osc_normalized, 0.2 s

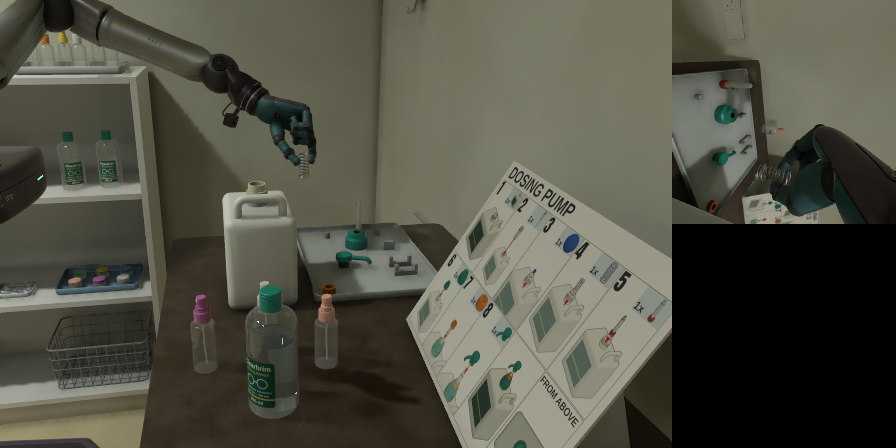R 621 162 203, 28 -69 -67, 93 37 0, 6, tips 15 33 124, 16 62 125, 7 45 63, -10 41 57, -22 41 51. Base. Camera 597 -959 475, 7 94 -34, 100 -8 1

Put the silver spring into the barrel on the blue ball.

[-0.126, -0.224, 0.142, 0.001, -0.004, -0.184, 1.00, 0.000, 0.000, 0.000, 0.000, 0.000, 0.000, 0.000, 0.000, 0.000, 0.000, 0.000, 0.000, 0.000, 0.000, 0.000, 0.000, 0.000, 0.000]
